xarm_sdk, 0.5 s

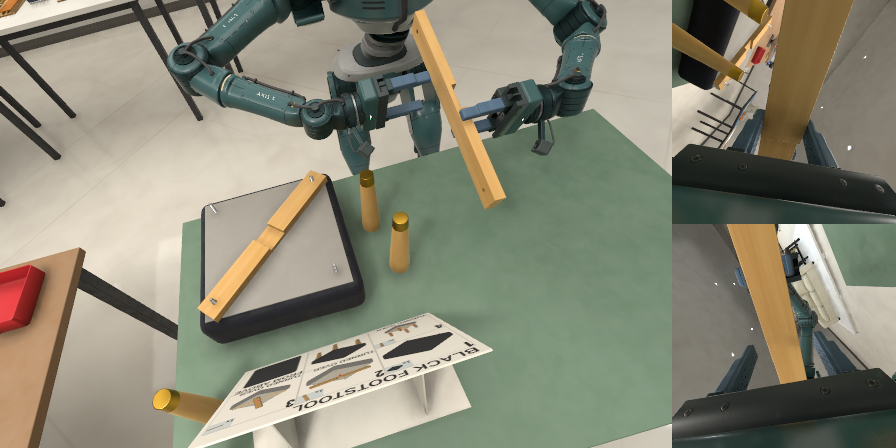R 403 -51 333, 0 100 1, -34 1 -94, 75. L 489 4 307, -1 -100 0, 33 0 94, 50. Base. Camera 958 -282 752, -58 1 -81, 21 97 -14
right.set_servo_cartesian([402.8, -51.2, 332.8, -89.7, 19.8, 0.0])
right.set_gripper_position(582)
left.set_servo_cartesian([489.2, 3.9, 307.0, 89.7, 19.5, -0.5])
left.set_gripper_position(383)
base.move(0.0, 0.0, 0.0)

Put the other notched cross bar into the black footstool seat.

right.set_servo_cartesian([403.8, -5.4, 339.5, -89.7, 19.7, -0.1])
left.set_servo_cartesian([489.0, 3.9, 307.7, 89.6, 19.7, -0.6])
left.set_gripper_position(306)
